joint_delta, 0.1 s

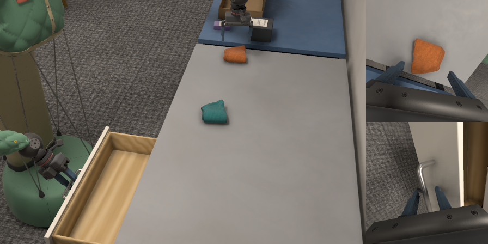R joints 47 72 -95 121 4 -37 -17, 577 -342 693, 61 21 -76, 72 26 65, 40. L joints 54 72 -62 93 79 -83 -42, 729 619 881, 0 -1 -100, -87 -49 0, 110. Torso joints 715. Base. Camera 1544 -1104 1919, -42 65 -63, 84 54 -1

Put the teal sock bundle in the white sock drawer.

R506518499523515496490500 L500501500501500500500500 B500500500
